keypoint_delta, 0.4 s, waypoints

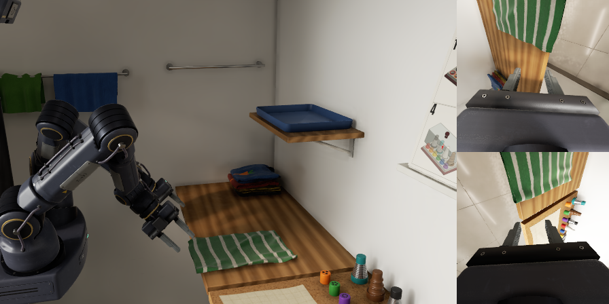R -141 606 1160, 69 72 -3, 72 -68 16, 51. L -195 606 1396, 60 72 33, -72 68 -17, 51. Base. Camera 729, 0 27 96, 100 1 0

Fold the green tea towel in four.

R463597506581434534531399525 L467598481588433504539397489 B500500500
